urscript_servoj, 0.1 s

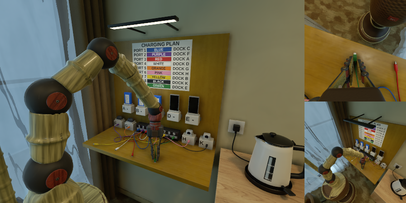R joints 14 9 36 94 -8 49 152, 503 -147 22, -15 -8 -99, -35 94 -2, 11. Torso joints 98. Base. Camera -181 -457 552, 87 42 -26, 43 -90 0
servoj([0.2410, 0.1583, 0.6211, 1.6389, -0.1472, 0.8547, 2.6497])
rq_move(233)
set_torso([0.098])
set_base([0.000, 0.000, 0.0000])

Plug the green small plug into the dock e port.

servoj([0.2415, 0.1646, 0.6223, 1.6375, -0.1399, 0.8579, 2.6404])
rq_move(255)
set_base([0.000, 0.000, 0.0001])
